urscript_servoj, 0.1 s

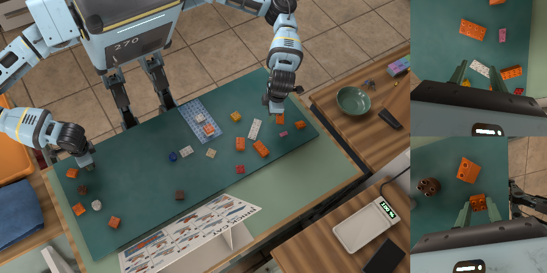R joints 75 76 -74 126 -109 78 -39, 355 -355 834, -1 1 -100, -100 1 1, 34. L joints 99 51 -82 91 -99 88 -80, 532 320 894, -1 0 -100, 87 -50 -1, 49. Torso joints 439. Base. Camera 981 -294 2019, -38 27 -88, 51 86 4
servoj([1.3013, 1.3312, -1.2829, 2.1922, -1.8962, 1.3622, -0.6888]) # right
rq_move(177) # right
servoj([1.7247, 0.8933, -1.4318, 1.5951, -1.7218, 1.5292, -1.3997]) # left
rq_move(141) # left
set_torso([0.439])
set_base([0.000, 0.000, 0.0000])

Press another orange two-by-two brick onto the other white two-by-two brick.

rq_move(212) # right
set_base([0.000, 0.000, -0.0002])
